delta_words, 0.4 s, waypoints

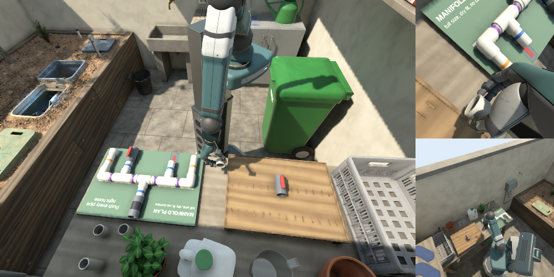R 33 720 424, 60 80 -7, -79 60 9, 35, tips 15 22 124, 24 71 125, 7 71 125. Base. Camera 1732, -2 79 61, 100 2 0

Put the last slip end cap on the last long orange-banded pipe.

R left 99 down 11 away 93 tipaway 0 close 14t501513497i499494499m500494498 B500500500
